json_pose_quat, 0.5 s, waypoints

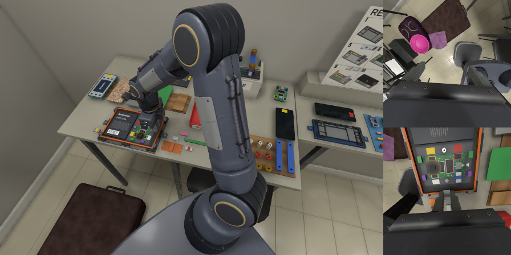R 456 -177 58, 0 0 -100, 64 -77 0, 15. L 276 406 365, 0 0 -100, 0 -100 0, 110. Base. Head -36 56. Camera 29 -41 675, 46 -33 -83, -59 -81 0
{"right": {"position": [0.456, -0.177, 0.058], "rotation": [0.001, -0.941, -0.339, 0.000], "gripper": 0.015}, "left": {"position": [0.276, 0.406, 0.365], "rotation": [0.001, 1.000, 0.000, -0.001], "gripper": 0.110}, "base": [0.000, 0.000, 0.000], "head": [-0.631, 0.970]}

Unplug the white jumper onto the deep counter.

{"right": {"position": [0.446, -0.246, 0.024], "gripper": 0.000}, "left": {"rotation": [0.000, 1.000, 0.000, -0.001]}}
